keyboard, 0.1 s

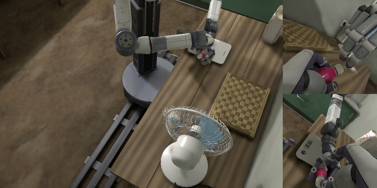R 306 1056 973, 7 99 9, 53 -11 84, 35, tips 15 22 125, 23 72 126, 6 72 126, -10 40 66, -21 39 59. L 310 1129 970, -75 27 -60, -61 8 79, 16, tips 15 -31 125, 21 -62 126, 4 -63 126, -12 -66 121, -28 -65 109. Base. Camera 1199, 0 84 55, 100 0 0

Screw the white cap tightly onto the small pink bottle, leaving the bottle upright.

R> a2 r1 s4 i3 e1 l2 z4 L> x1
